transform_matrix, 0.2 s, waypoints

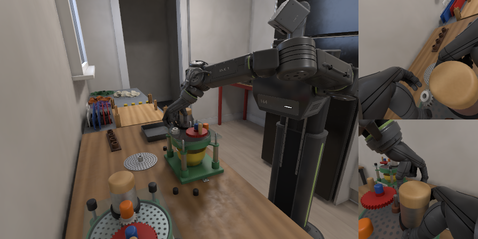R 493 -171 171, 6 63 -78, 100 0 8, 53, tips 15 6 104, 21 69 105, 6 74 105, -9 36 47, -18 35 43. L 557 -137 192, 0 0 -100, -82 58 -1, 46, tips 12 -9 104, 20 -67 105, 5 -68 105, -8 -34 53, -18 -33 48. Base. Camera 917 503 480, -48 -81 -34, -85 52 -5
right matrix: -0.051 0.997 0.062 0.493 0.779 0.000 0.626 -0.171 0.624 0.080 -0.777 0.171; gripper: 0.053; thumb: 0.015 0.006 0.104; index: 0.021 0.069 0.105; middle: 0.006 0.074 0.105; ring: -0.009 0.036 0.047; little: -0.018 0.035 0.043
left matrix: -0.576 -0.818 0.004 0.557 -0.818 0.576 -0.004 -0.137 0.001 -0.006 -1.000 0.192; gripper: 0.046; thumb: 0.012 -0.009 0.104; index: 0.020 -0.067 0.105; middle: 0.005 -0.068 0.105; ring: -0.008 -0.034 0.053; little: -0.018 -0.033 0.048
base: 0.000 0.000 0.000

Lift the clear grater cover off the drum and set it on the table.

right matrix: -0.051 0.997 0.060 0.493 0.781 0.002 0.624 -0.172 0.622 0.078 -0.779 0.167; gripper: 0.038; thumb: 0.009 0.029 0.101; index: 0.020 0.060 0.104; middle: 0.005 0.060 0.103; ring: -0.009 0.035 0.047; little: -0.018 0.034 0.044
left matrix: -0.597 -0.802 0.003 0.536 -0.802 0.597 -0.003 -0.104 0.001 -0.005 -1.000 0.234; gripper: 0.040; thumb: 0.012 -0.013 0.104; index: 0.020 -0.066 0.105; middle: 0.005 -0.066 0.105; ring: -0.008 -0.034 0.055
